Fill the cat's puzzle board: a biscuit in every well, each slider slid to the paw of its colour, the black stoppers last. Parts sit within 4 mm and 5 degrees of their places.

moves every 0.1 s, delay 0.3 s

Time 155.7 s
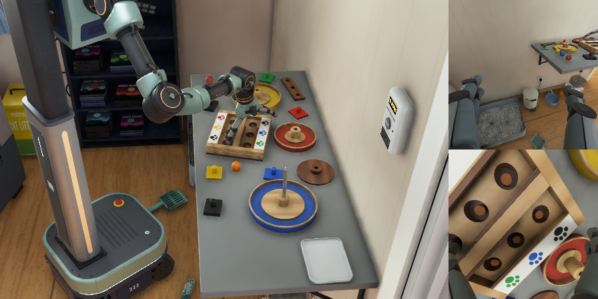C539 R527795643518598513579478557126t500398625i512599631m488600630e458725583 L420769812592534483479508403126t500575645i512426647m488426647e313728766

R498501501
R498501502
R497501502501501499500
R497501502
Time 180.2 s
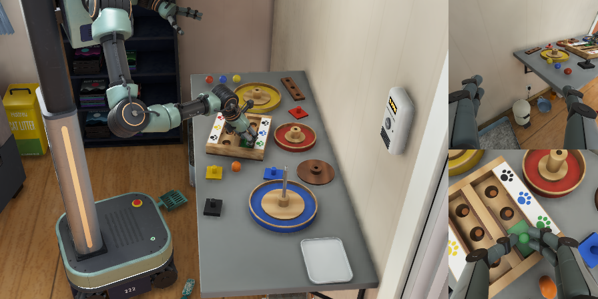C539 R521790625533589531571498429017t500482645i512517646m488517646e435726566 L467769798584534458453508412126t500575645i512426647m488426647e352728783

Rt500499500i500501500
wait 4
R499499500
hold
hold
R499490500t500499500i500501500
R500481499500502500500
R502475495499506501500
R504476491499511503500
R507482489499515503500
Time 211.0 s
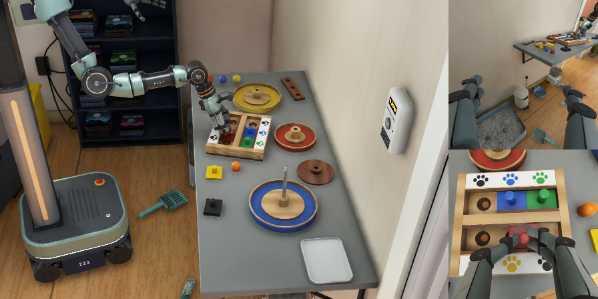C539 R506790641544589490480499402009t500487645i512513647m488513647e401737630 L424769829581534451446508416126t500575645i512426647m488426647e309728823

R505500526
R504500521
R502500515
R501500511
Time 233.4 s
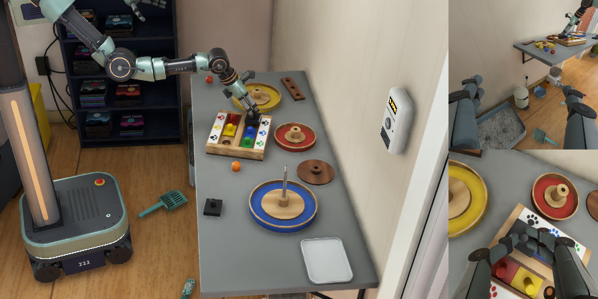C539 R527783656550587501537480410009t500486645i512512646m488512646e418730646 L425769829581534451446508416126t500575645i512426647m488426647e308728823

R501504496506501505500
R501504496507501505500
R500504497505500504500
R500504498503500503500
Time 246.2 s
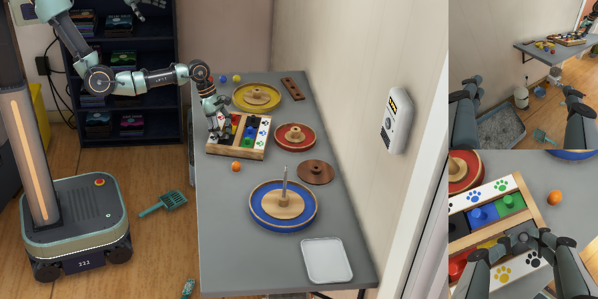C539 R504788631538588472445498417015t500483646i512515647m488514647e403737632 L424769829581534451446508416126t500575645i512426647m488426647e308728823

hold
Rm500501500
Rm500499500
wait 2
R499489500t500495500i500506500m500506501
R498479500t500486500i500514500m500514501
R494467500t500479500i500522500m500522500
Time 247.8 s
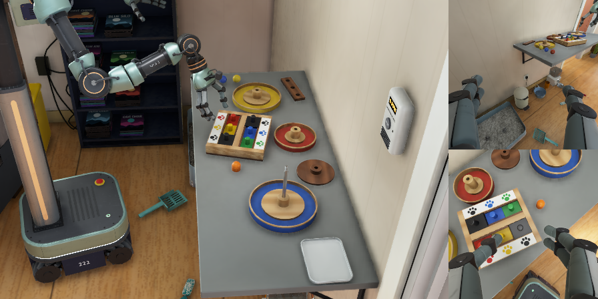C539 R496763632538588472445498417069t500456646i512542647m488542647e401733621 L424769829581534451446508416126t500575645i512426647m488426647e308728823

R493487501
R495493500
R498497500
R499499499
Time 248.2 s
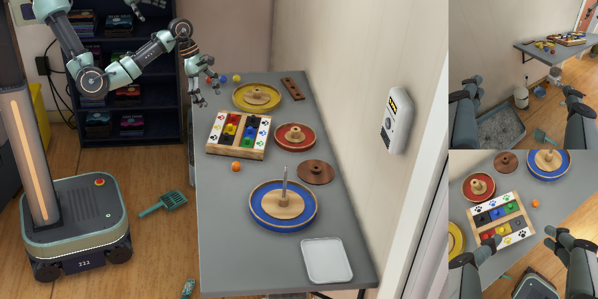C539 R490752633538588472445498417070t500456646i512543647m488542647e401729616 L424769829581534451446508416126t500575645i512426647m488426647e308728823

hold
hold
hold
hold
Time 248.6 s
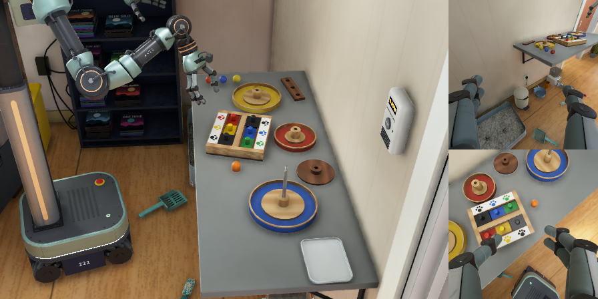C539 R489750633538588472445498417070t500456646i512543647m488542647e402729615 L425769829581534451446508416126t500575645i512426647m488426647e308728823

hold
hold
hold
hold
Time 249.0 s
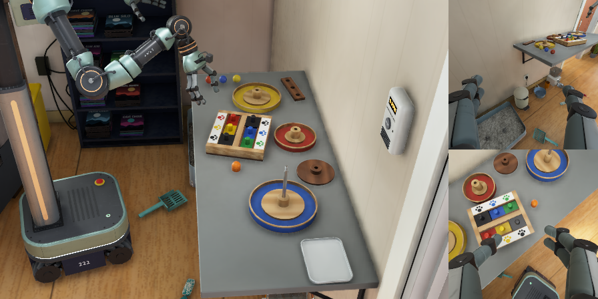C539 R489750633538588472445498417070t500456646i512543647m488542647e402729615 L425769829581534451446508416126t500575645i512426647m488426647e308728823

hold
hold
hold
hold
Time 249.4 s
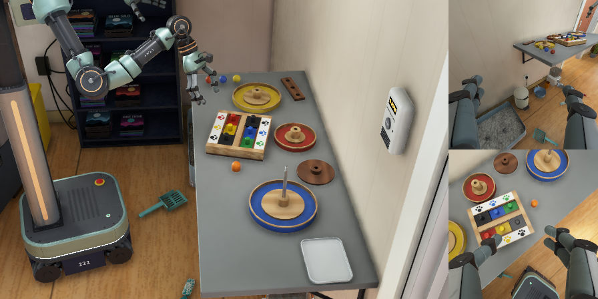C539 R489750633538588472445498417070t500456646i512543647m488542647e402729615 L425769829581534451446508416126t500575645i512426647m488426647e308728823

done
